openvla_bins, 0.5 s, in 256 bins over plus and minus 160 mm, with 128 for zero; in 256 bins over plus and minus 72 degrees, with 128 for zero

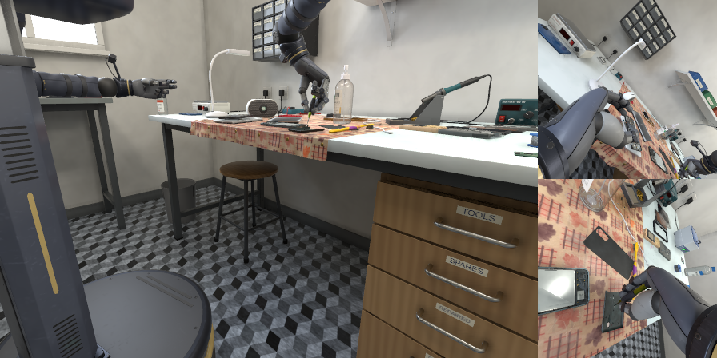R 123 -204 794, -13 99 2, 98 13 13, 5, tips 15 36 125, 24 56 126, 6 55 125, -10 42 60, -22 40 55. L -382 -367 1049, 97 7 -23, -24 28 -93, 35, tips 15 -22 124, 24 -72 125, 6 -72 125, -10 -40 66, -22 -39 59. Base. Camera 856, 0 -96 -29

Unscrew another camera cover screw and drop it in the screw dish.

121 132 123 145 134 111 0 128 126 129 128 129 128 128 129 129 128 127 129 129 128 129 128 128 128 128 128 128 92 128 128 128 128 128 128 128 128 128 128 128 128 128 128 128 128 128 128
